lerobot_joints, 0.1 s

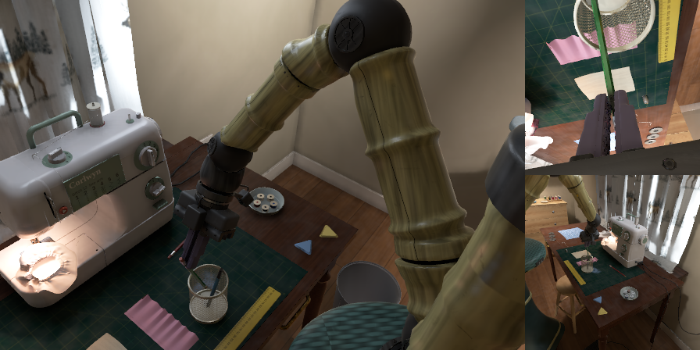R joints -16 39 25 116 24 35 59, 345 323 179, -35 34 -87, -70 -72 0, 7. Torso joints 684. Camera -165 296 812, 76 -14 -64, -12 -99 7
{"j1.pos": -15.6, "j2.pos": 39.3, "j3.pos": 24.6, "j4.pos": 115.8, "j5.pos": 24.4, "j6.pos": 35.4, "j7.pos": 59.2, "grip.pos": 6, "t1.pos": 683.9}

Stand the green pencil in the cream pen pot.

{"j1.pos": -15.4, "j2.pos": 42.4, "j3.pos": 24.3, "j4.pos": 115.9, "j5.pos": 24.3, "j6.pos": 32.6, "j7.pos": 57.6, "grip.pos": 6, "t1.pos": 684.0}
